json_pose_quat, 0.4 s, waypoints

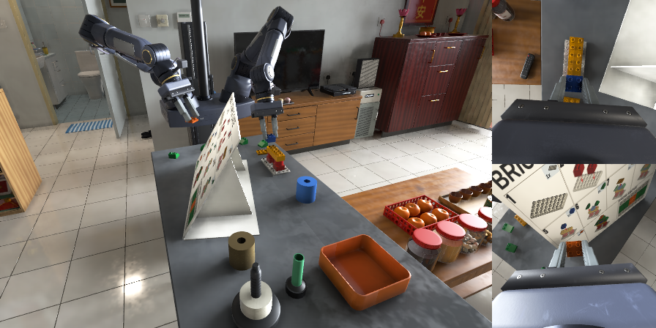R 553 -207 201, 45 32 -83, 59 -81 1, 31. L 611 64 103, 41 -5 -91, -11 -99 0, 30. Base. Camera 1443 -394 483, -81 35 -47, 40 91 -2
{"right": {"position": [0.553, -0.207, 0.201], "rotation": [0.086, -0.910, -0.298, -0.274], "gripper": 0.031}, "left": {"position": [0.611, 0.064, 0.103], "rotation": [0.012, 0.976, -0.054, 0.209], "gripper": 0.030}, "base": [0.000, 0.000, 0.000]}

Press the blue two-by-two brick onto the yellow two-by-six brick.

{"right": {"position": [0.553, -0.207, 0.200], "gripper": 0.000}, "left": {"position": [0.647, 0.059, 0.100], "rotation": [0.011, 0.978, -0.054, 0.202], "gripper": 0.000}}
